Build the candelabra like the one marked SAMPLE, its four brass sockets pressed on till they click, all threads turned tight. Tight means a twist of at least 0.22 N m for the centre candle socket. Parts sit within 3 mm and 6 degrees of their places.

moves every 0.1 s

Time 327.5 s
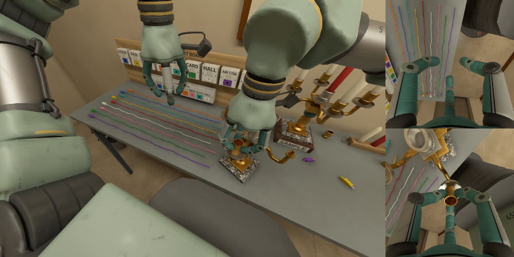C547 R528567298500600497474497404018t500484644i516510645m485509645e594521282 L484548325500600500523500403046t500531646i527485646m473484647e416505325

R499498499
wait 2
Rt500520489i474485483m526485483
Rt500499500i499500500m501500500
Rt500499500i501500500m499500500
R500499499t500498500i501501500m498501500
Rt500497499i502501499m497501499
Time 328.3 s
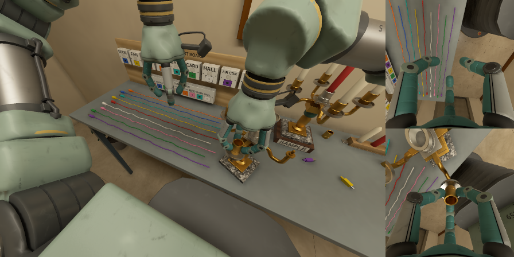C547 R528567298500600497474497403025t500481645i519511646m483511646e594521282 L484548325500600500523500403046t500531646i527484646m473484647e416505325

hold
hold
Rt500499500
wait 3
R500498498
R501493498
R501485498
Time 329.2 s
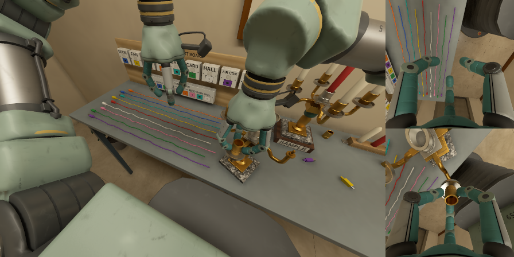C547 R528567298500600497474497403029t500479644i520512645m481511645e594521282 L484548325500600500523500403046t500531646i527484646m473484647e416505325

R506475496t500490502i508505501m491505501
R514466492501500500500t500481502i516509501m483509501
R525466486502500500500t500482502m484509501
R536472480503500500500t500488501e531488471
R539482479t500495500
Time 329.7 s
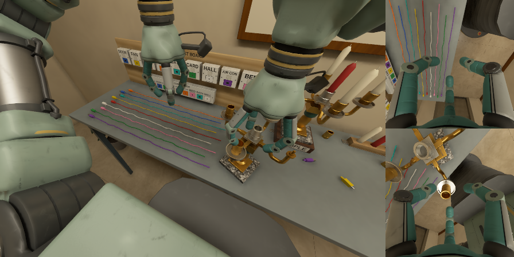C547 R534556295500600499474499403064t500460647i535520646m466520646e599514275 L484548325500600500523500403046t500531646i527484646m473484647e416505325

R535491481
R525496487501500500500
hold
hold
hold
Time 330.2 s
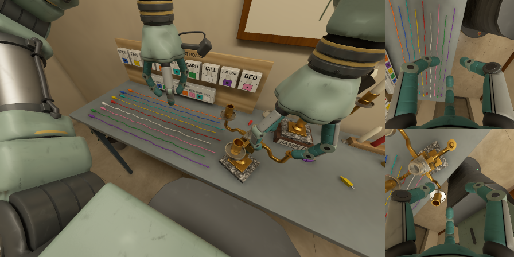C547 R543554290499600500474500403067t500458646i536521646m464521646e607514269 L484547325500600500523500403046t500531646i527485646m473484647e416505325

hold
R501499498
hold
B501496498
B502488496
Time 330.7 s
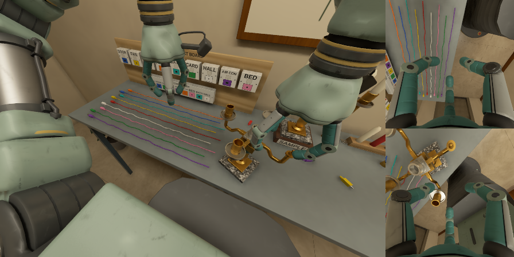C547 R544554290500600500474500403067t500458646i536521646m464521646e608514269 L484548325501600500523500403046t500531646i527485646m473484647e416505325

B504479493
B506471490
B508464487
B509456485
B511449482
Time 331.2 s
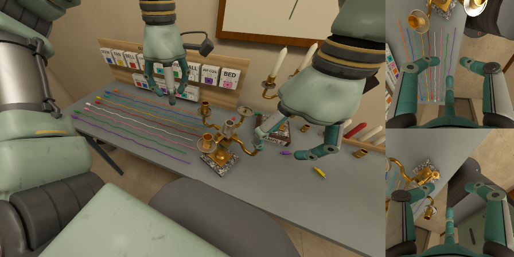C547 R544554290500600500474500403067t500458646i536521646m464521646e606514269 L485547325500600500523500403046t500531646i527484646m473484647e414505325

B512444480
B512440478
B513435477
B514431476
B514429475
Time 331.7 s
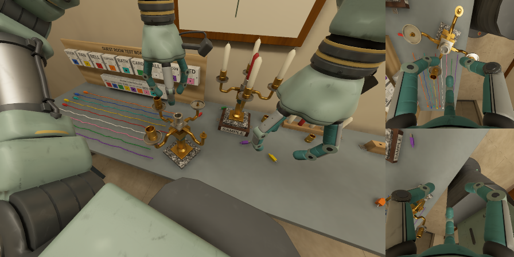C547 R544554290500600500474500403067t500458646i536521646m464521646e604514270 L484547325500600500523500403046t500531646i527484646m473484647e412505325

B514429475
B514429475
B514430475
B513432475
B512435477
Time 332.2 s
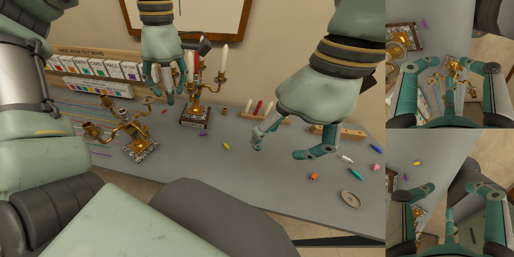C547 R544554290500600500474500403067t500458646i536521646m464521646e603514270 L484547325500600500523500403046t500531646i527485646m473484647e411505325

B512439479
B511444480
B510450482
B509457485
B508464488
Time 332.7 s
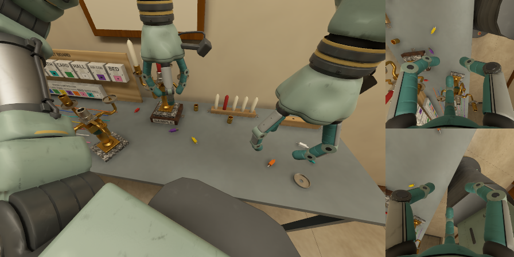C547 R543554290499600500474500403067t500458646i536521646m464521646e604514270 L484547325500600500523500403046t500531646i527485646m473484647e412505326

B506472490
B504480492
B503488496
hold
hold
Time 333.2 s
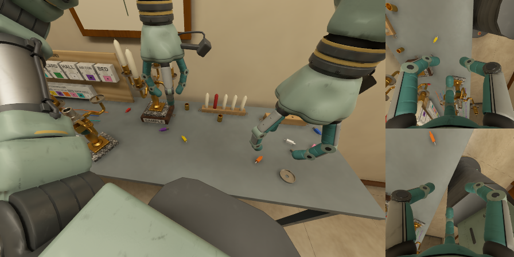C547 R543554290499600500474500403067t500458646i536521646m464521646e606514269 L483547325500600500523500403046t500531646i527485646m473484647e415505326

hold
hold
hold
hold
R507505499 L508499503
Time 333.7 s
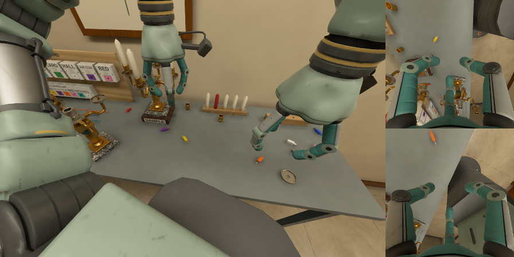C547 R544554290500600500474500403067t500458646i536521646m464521646e607514269 L484547325500600500523500403046t500531646i527485646m473484647e416505325

R511513500 L514500509
R522527503 L526502519
R533539505 L539503528
R542548506 L550504536
R547554506 L557504540
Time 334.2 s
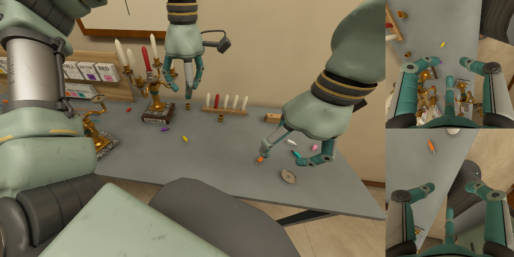C547 R555567292499600500474500403067t500458646i536521646m464521646e616522265 L497549335500600500523500403046t500531646i527484646m473484647e426504329

R548556506 L558504542
R548557506 L557505542
R547557506 L555509542
R547557507 L551515540
R547557507 L543528537501500500500
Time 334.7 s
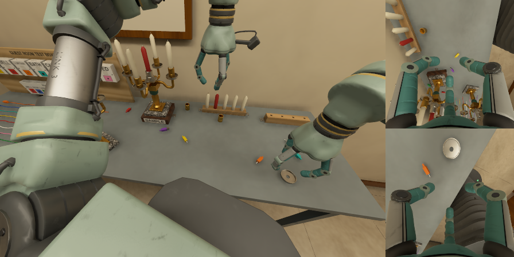C547 R573590295499600500474500403067t500458646i536521646m464521646e628537254 L518553352500600499523499403046t500531646i527485646m473484647e449504334

R547557508 L534540534
R546556507 L526552531
R543552506 L521559529
R535542505 L518563528
R525531504 L518564528
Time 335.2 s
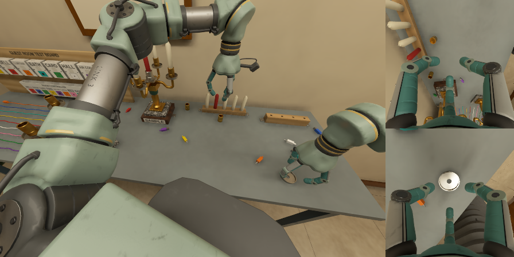C547 R590611298499600500474500403067t500458646i536521646m464521646e634550244 L529574364499600500523500403046t500531646i527484646m473484647e462516339

R514518502 L517564527
L517564527
L516562526
R500499499 L515558524
L512547520
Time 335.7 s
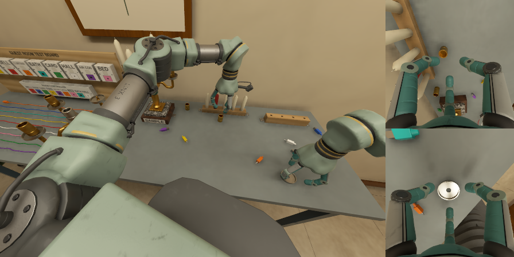C547 R593614299499600500474500403067t500458646i536521646m464521646e635552242 L536599375499600500523500403046t500531646i527484646m473484647e472533343

L509534514
L505519508
L501509503
hold
hold
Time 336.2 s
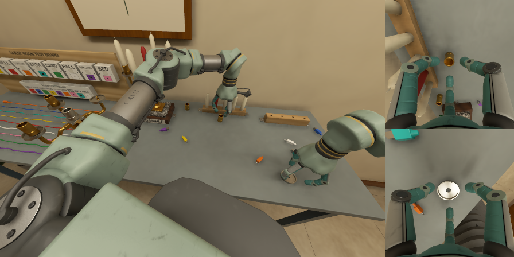C547 R593614299499600500474500403067t500458646i536521646m464521646e635552242 L538606378500600500523500403046t500531646i527484646m473484647e476539343

L499499499
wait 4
R497498500
R496498501
hold
hold
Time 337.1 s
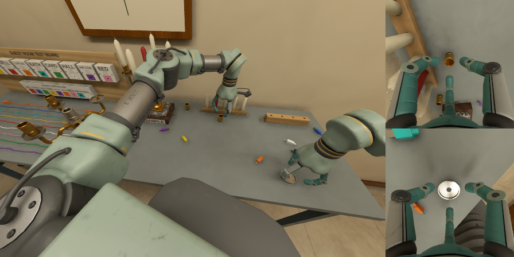C547 R592614299499600500474500403067t500458646i536521646m464521646e634552243 L538606378500600500523500403046t500531646i527485646m473484647e477539343

hold
hold
R498504499 L498503499
R498510499 L497508500
R497517499 L496515500
R497519500 L496520501
